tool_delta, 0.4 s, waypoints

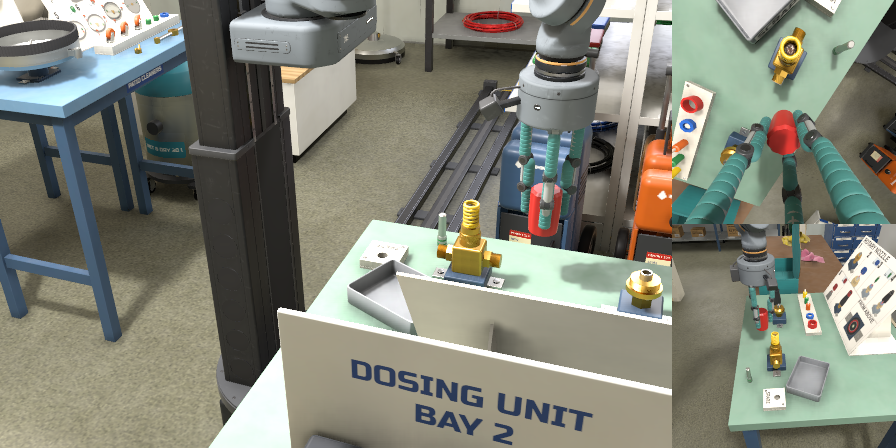R 271 539 959, 0 100 0, -74 -1 68, 41. Camera 654, -2 50 87, 100 5 0

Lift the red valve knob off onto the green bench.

R488486567501500518491
